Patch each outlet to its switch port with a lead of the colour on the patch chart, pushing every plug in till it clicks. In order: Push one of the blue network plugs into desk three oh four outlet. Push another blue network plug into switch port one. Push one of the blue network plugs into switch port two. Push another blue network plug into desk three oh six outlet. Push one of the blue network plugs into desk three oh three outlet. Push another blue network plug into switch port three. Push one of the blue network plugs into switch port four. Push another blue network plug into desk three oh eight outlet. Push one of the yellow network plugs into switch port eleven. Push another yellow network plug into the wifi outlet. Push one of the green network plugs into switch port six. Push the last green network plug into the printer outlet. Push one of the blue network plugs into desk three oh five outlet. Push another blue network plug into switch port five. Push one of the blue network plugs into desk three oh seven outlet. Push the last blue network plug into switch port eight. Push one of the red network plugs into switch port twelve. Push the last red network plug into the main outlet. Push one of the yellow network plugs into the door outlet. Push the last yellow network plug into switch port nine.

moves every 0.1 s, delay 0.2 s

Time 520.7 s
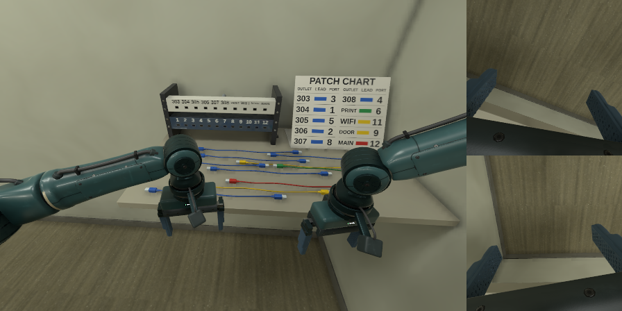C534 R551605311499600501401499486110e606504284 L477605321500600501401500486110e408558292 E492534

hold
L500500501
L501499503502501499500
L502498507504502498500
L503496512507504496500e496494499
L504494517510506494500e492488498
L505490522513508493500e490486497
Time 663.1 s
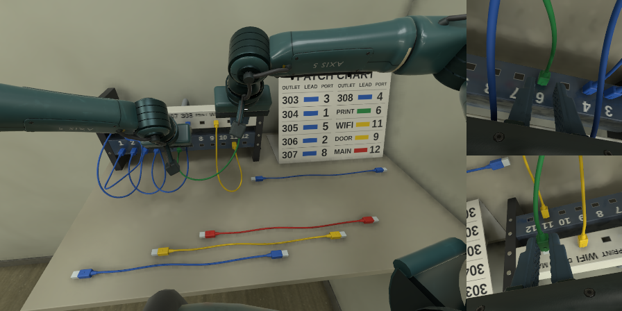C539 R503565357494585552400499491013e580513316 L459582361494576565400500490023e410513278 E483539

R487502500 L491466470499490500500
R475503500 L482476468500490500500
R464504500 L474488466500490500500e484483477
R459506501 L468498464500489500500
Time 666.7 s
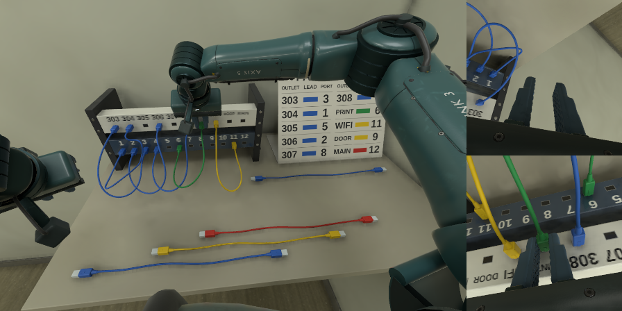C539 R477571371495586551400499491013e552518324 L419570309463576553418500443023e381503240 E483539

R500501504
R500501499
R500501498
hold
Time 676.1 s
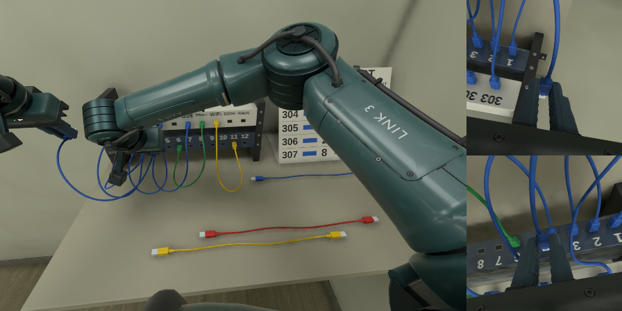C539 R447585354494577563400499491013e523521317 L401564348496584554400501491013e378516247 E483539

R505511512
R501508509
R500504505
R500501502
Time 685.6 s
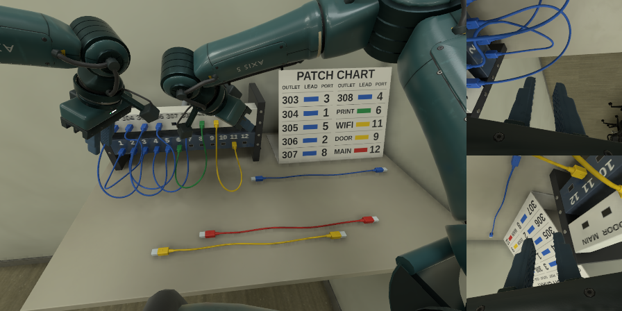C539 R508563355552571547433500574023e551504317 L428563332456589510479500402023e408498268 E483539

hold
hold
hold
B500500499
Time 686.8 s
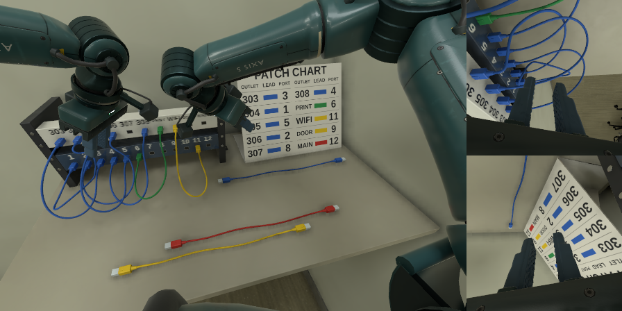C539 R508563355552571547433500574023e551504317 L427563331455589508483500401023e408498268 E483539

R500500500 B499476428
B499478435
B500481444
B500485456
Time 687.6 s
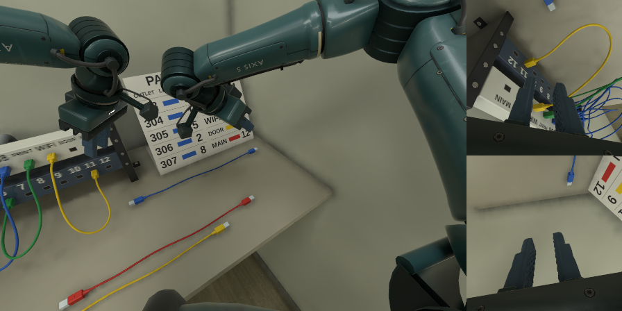C539 R508563355552572547433500574023e550504317 L427563331455589508484500401023e407498268 E483539

hold
hold
R502506505
R502512512500501501500
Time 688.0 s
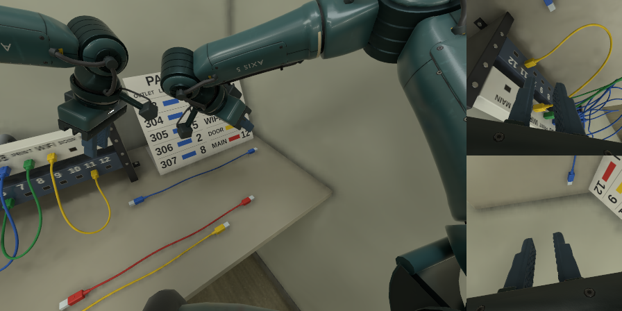C539 R508563355552571547433500574023e550504317 L427563331456589508484500401023e408498268 E483539

R504523522499503501500 L504502498500497500500
R506531529498504501500 L511505495500494501500
R507537535498503502500 L520509491500489502500
R507539537499503502500 L525514489500485502500
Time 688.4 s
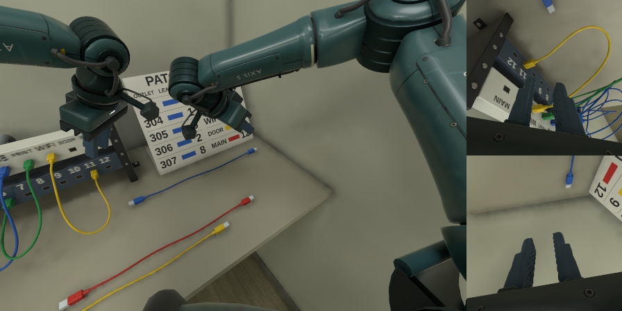C539 R509572363553572544436500577023e549510320 L429564330455589506488500401023e409498269 E483539

R507540537499503502500 L522520492500482502500
R506539537499504502500 L514526498500481503500
R506537536499504502500 L505533505500481503500
R506535534499503502500 L499538510499481502500
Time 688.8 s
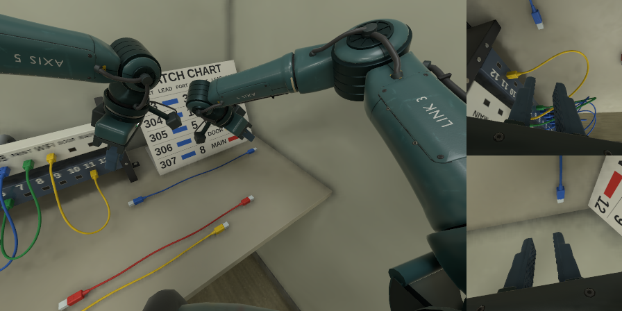C539 R512588378553575539440500580023e546522324 L437572327452588495512500401023e417502276 E483539

R504527526 L495539512499481502500
R503518517500501501500 L494539512499481502500
R501508508 L495537512500482502500
L496535511500483502500
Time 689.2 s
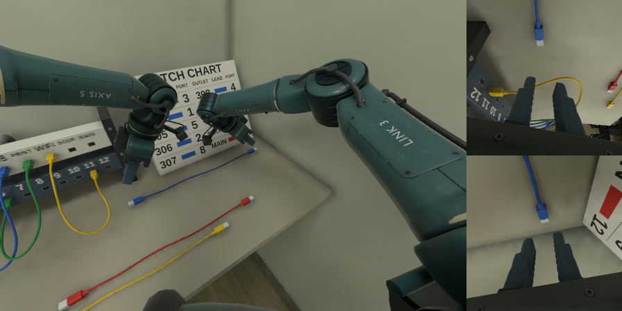C539 R515600389553576536443501582023e541533325 L436588332453586480539499408023e423514284 E483539

L496527508500487502500
L497518505500492501500
L499508503
L500503501500499500500
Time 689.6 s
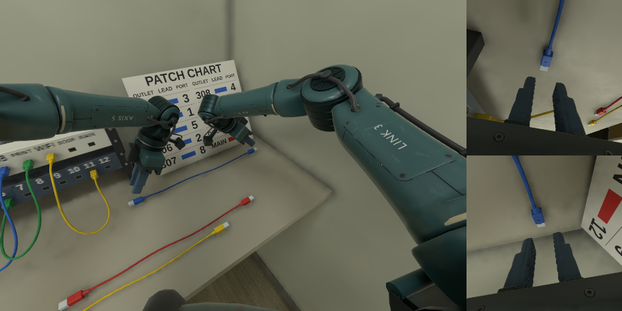C539 R515601390553576536443500582023e540534325 L435600335456585470556500417023e427526289 E483539

hold
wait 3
L500499500
L499499500
hold
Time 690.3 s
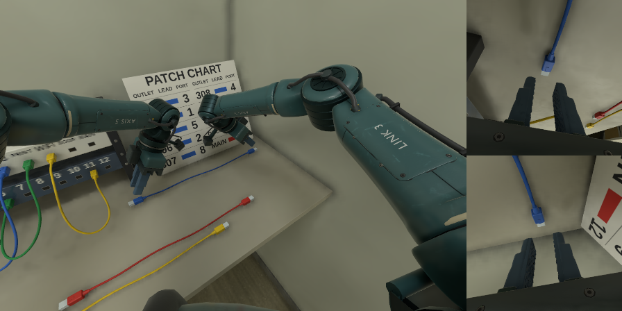C539 R515600390553576536443500582023e541533325 L435600335457585470557500418023e427527289 E483539

hold
hold
R501504500 L500504499
R503510501500500501500 L499509498
R505517502 L498516497500501500500e495510501
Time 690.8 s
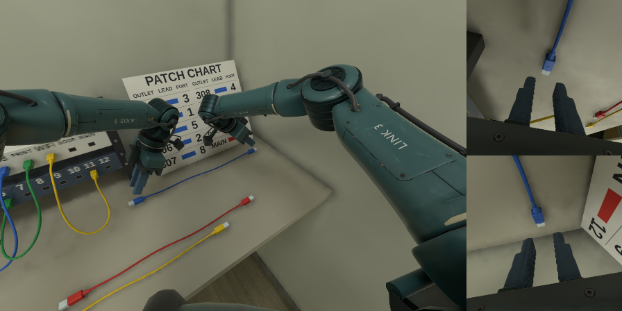C539 R515600390553576536443500582023e541534325 L434600335457585470557500418023e427527289 E483539

R506520502 L498520497e495513501
R504520501 L499520497500501500500
R502516500 L499516499
R500510500 L500510499
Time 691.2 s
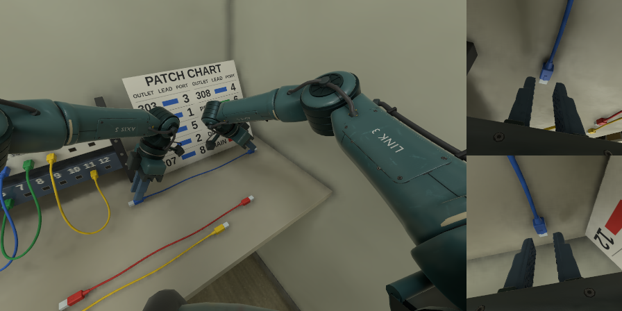C539 R517607390553577536443500582023e541538326 L434607334456585470556500417023e426531290 E483539

R500505500 L500505500
R500502500
hold
R500502500499500500484 L500501500500500500484
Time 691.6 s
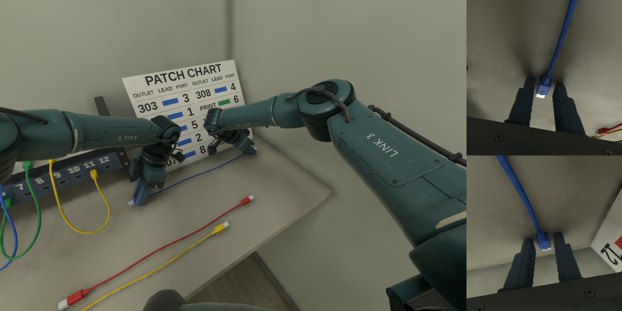C539 R517611391553577537444500583023e541539326 L434610334456585470556500417023e426533290 E483539

hold
L500501500
hold
L500500500
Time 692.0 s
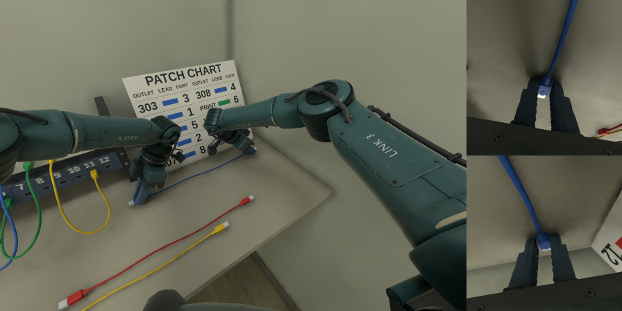C539 R517611391553577536444500583013e541539326 L434610334456585471556500417013e426533290 E483539

R500498500 L500496500
R501493499 L501491500500501500500
R503485495500498500500 L503485496500503500500
R505481490501497500500 L507482491500507500500
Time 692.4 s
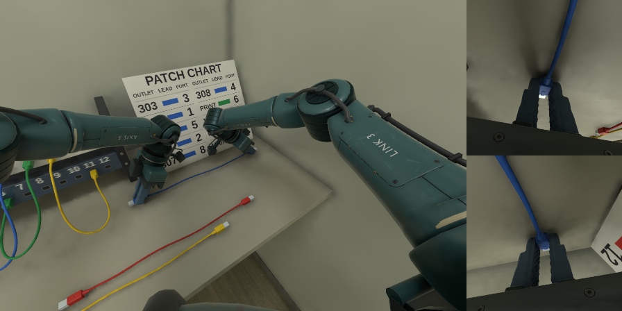C539 R517610390553577536443500582013e541538326 L434609334456585471555500417013e426531289 E483539

R505484486501497499500 L512483484500512500500
R503488483501498498500 L516487480500516500500
R499489481501498498500 L516489479499518500500
R494487482502498498500 L512488482499519500500
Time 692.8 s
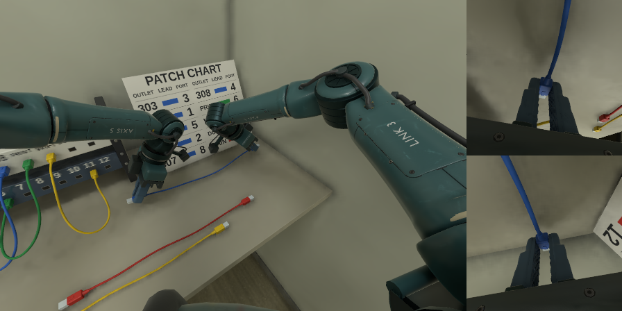C539 R519603385552576539440500580013e548531326 L438602328452585479541501409013e423523287 E483539

R487485485501496498500 L506484489500520500500
R479482488501494498500 L499481496500520500500
R474479490501493499500 L493480501499519500500
R473478490500491499500e489483495 L491480503499519500500
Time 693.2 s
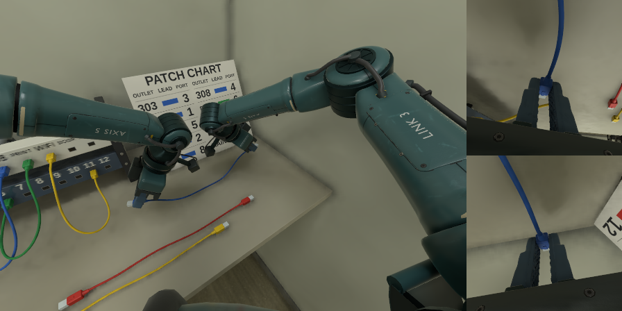C539 R514597379552573544435500576013e547526325 L441596323447584493514501401013e420514283 E483539

R476478490500489500500 L490479505500519500500
R478479489500487500500 L490478505500519500500
R480479488499486501500 L491479505500520500500
R481479487498485501500 L491479504500520500500
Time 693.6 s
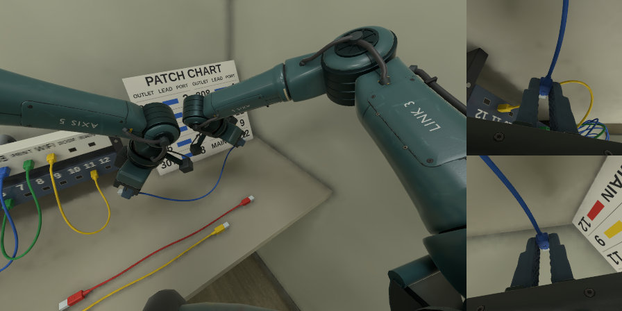C539 R503588374544573552424499565013e545520323 L437588325447584508486500401013e415508278 E483539

R483479486498484501500 L490479504500519500500
R483480485498483501500 L490480504500519500500
R482481484498482501500 L490481505500520500500
R482482484498482501500 L489483505500520500500e481491479
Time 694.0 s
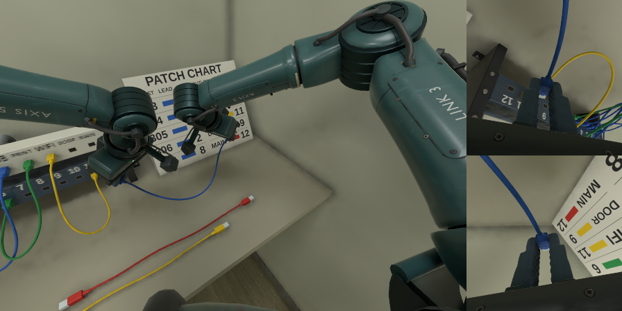C539 R496579368530575559411499546013e548513321 L433579327451584523459500409013e407502271 E483539

R481483485498482501500 L489484505500519500500
R481483485498483500500 L489484505500519500500
R480484485498483500500 L489484505500520500500
R479484485498484500500 L489484505500520500500
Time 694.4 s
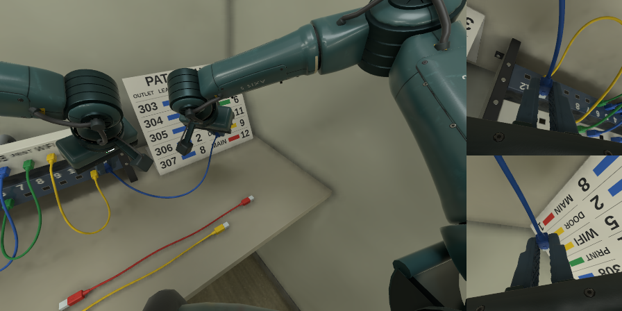C539 R488572362513577563402499522013e552508319 L429572329459584536435500424013e399500262 E483539

R480485486499485500500 L490484505500519500500
R480485488499486500500 L491485505500517500500
R485489491499489500500 L493489504500513500500
R491493495499493500500 L495493502500509500500
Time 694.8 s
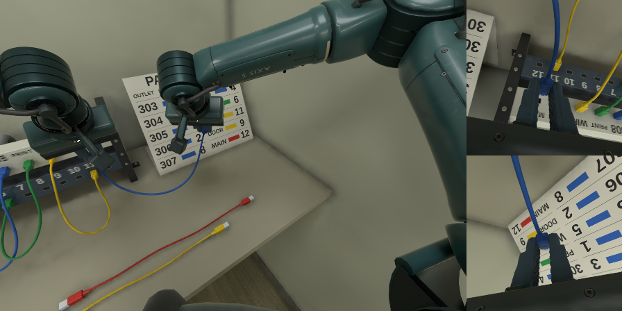C539 R479565356499578563400500499013e553505318 L425565331470584546416500445013e390501253 E483539

R496497498 L497497501
R499499499500499501500
L500500500500500500500
hold
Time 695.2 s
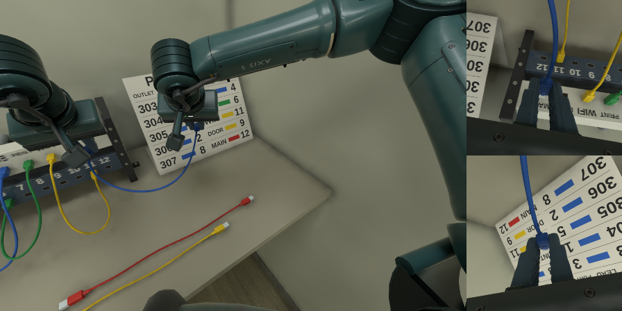C539 R477563355495578562400499493013e553505317 L423563331474584548412500452013e388502250 E483539

B500501501
B499504505
B498510514
L499500500 B497518524
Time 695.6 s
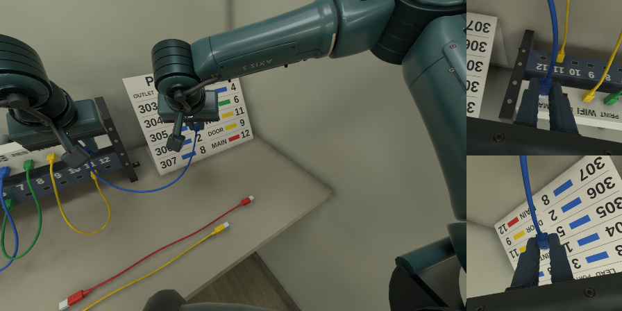C539 R477563354494578562400499493013e553505317 L423563331474584548412500452013e387502250 E483539

B496524533
B495529540
B494533545
B493535547
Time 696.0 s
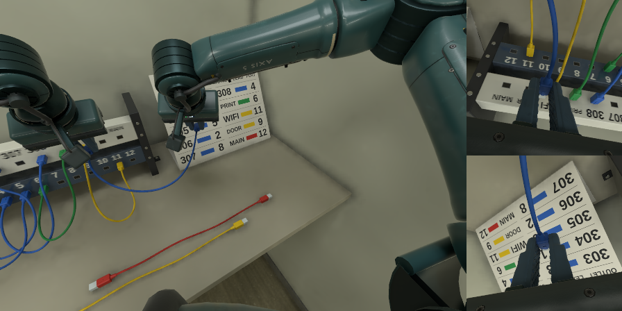C539 R477563354495578562400499493013e553505317 L423563331474584548412500452013e388502250 E483539

B493534546
B494532544
B495528539
R501500501 B496523532
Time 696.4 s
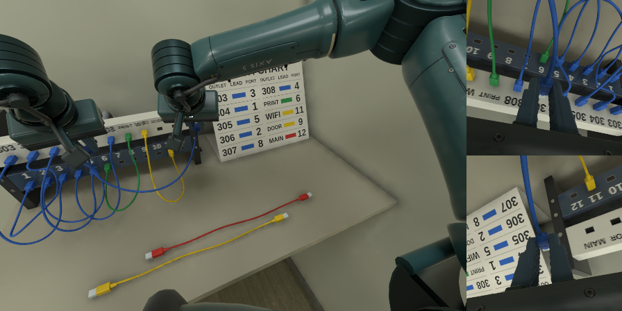C539 R477563355495578562400499493013e553505317 L423563331474584548412500452013e388502251 E483539

B497517523
B498510514
hold
hold
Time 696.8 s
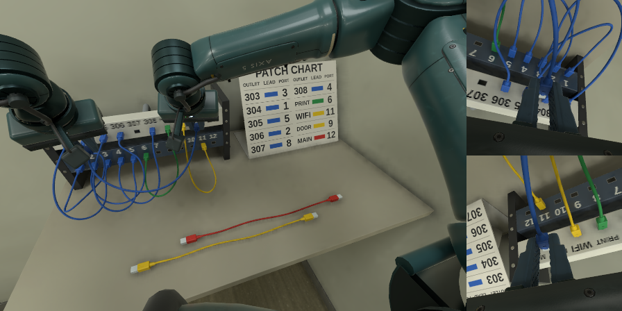C539 R477563355495578562400499493013e554505317 L423563331474584548412500452013e388502251 E483539

hold
hold
hold
hold
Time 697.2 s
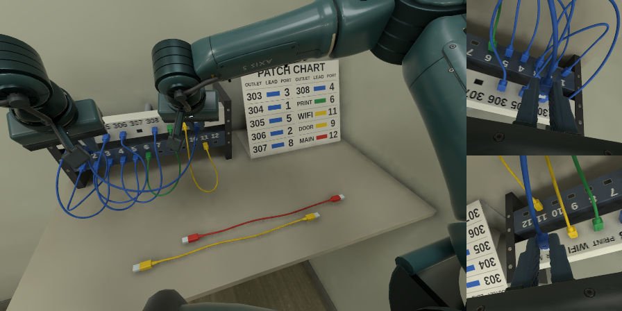C539 R477563355494578562400499493013e553505317 L423563331474584548412500452013e388502250 E483539

hold
R493500498500498500500 L497500502500502500500
R483501494500495500500 L494501505500505500500
R470502489501490500500 L488502509500509499500
R461503486501487500500 L485503511500512499500
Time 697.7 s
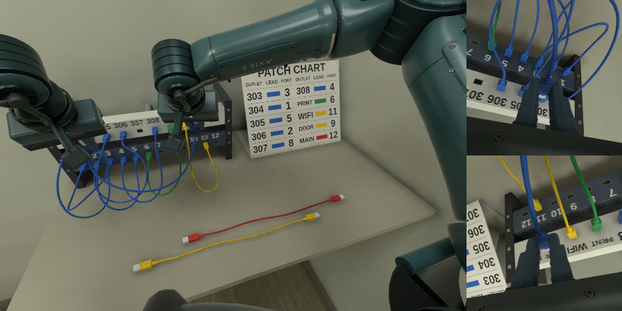C539 R475563354493578562400499491013e551505317 L422563332475584549411500454013e387503250 E483539

R461506487501488500500 L485503511499512499500
R468509490501490500500 L489502509500510500500
R481517495500494500500 L494501506
R492524500500497500500 L498500503500502500500
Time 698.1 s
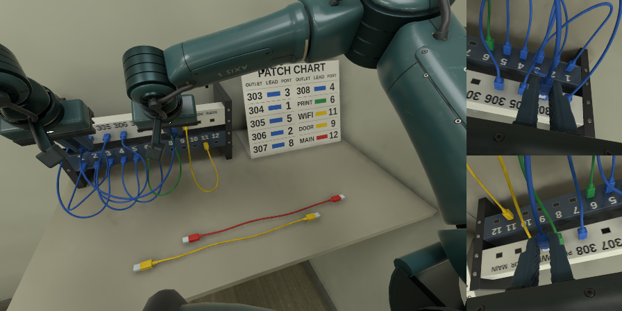C539 R461565349484577561403499475013e542507318 L417564336483584551405501468013e383507247 E483539

R498530503
R498534505
R498534507
R498530511
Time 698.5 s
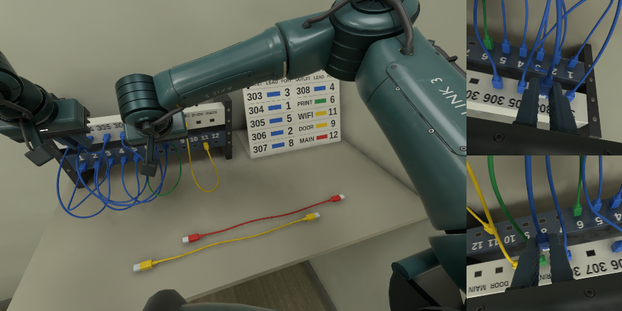C539 R457575349481577561404499471013e538513320 L416564337485584552404501471013e382508247 E483539

R499525515
R499520517
R499514514
R499508510
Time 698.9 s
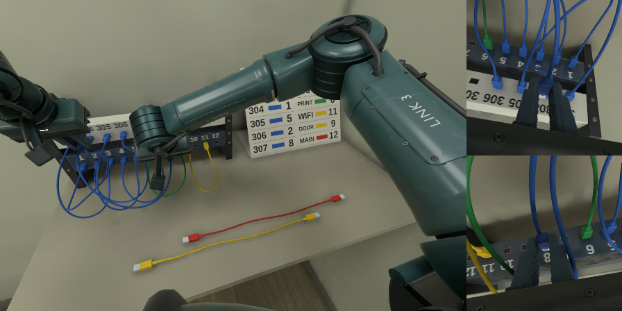C539 R456587354482577561404500472013e536520322 L416564337485584552404501471013e382508247 E483539

hold
R500501501
hold
hold
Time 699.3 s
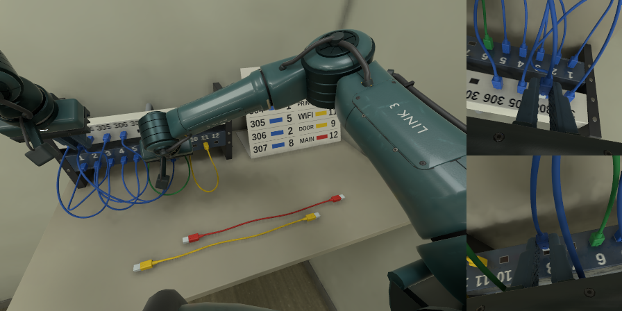C539 R456591358482577561404499472013e536522322 L416564337485584552404501471013e382508247 E483539

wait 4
R499500506
R498500511
R498500511 L501500500
R498500508
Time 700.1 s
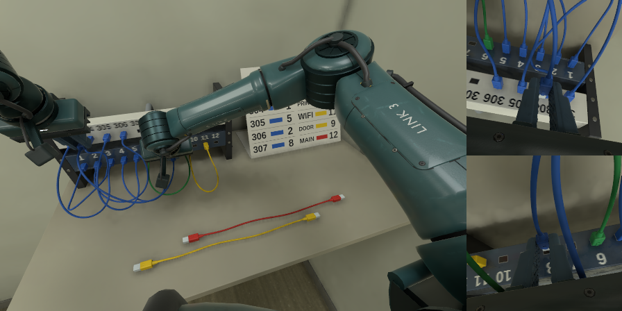C539 R455591360482577561404500472013e536522322 L416564337485584552404501471013e382508247 E483539

R498500508
R497500508
R497500509
R497500511
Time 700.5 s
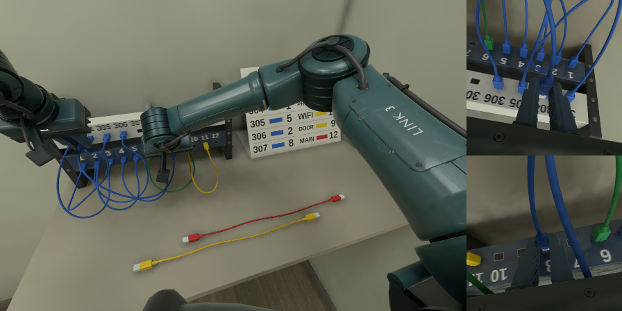C539 R454591363482577561404499472013e535523322 L416564337485584552404500471013e382508247 E483539

R497500512 L499501501
R496501514
hold
hold
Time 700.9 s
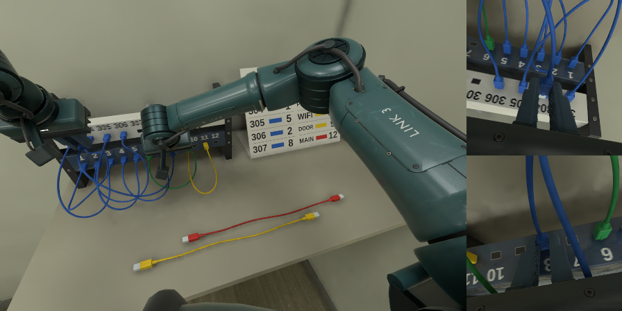C539 R454591366482578560404500472013e534524323 L416564337485584552404500471013e382508248 E483539

R500500504
R501500499
R501500497
hold
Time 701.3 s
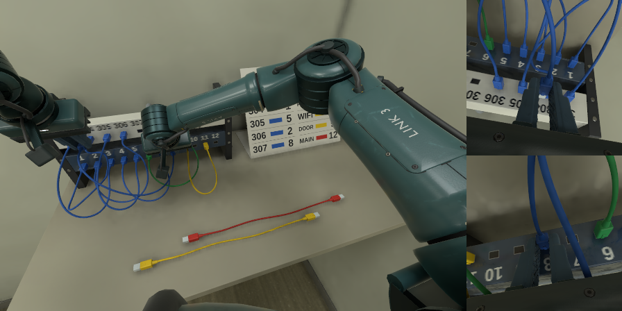C539 R454591365481577561404499472013e535524322 L416564337485584552404501471013e382508247 E483539

hold
R501500498499500500510
hold
hold
